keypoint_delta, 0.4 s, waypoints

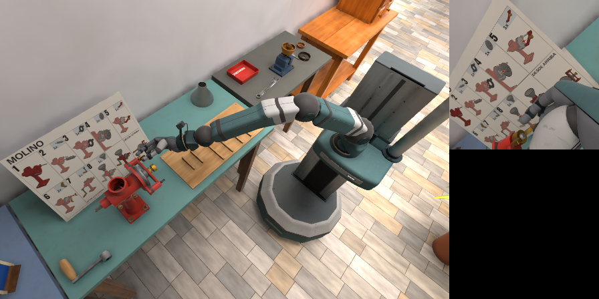R -227 775 470, -74 5 -67, -55 53 65, 28, tips 15 17 124, 15 77 125, 6 43 74. Base. Camera 944, 8 83 55, 100 -9 0

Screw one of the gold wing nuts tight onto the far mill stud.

R510496490473484529493499513t500499500i500500500m500500500 B500500500
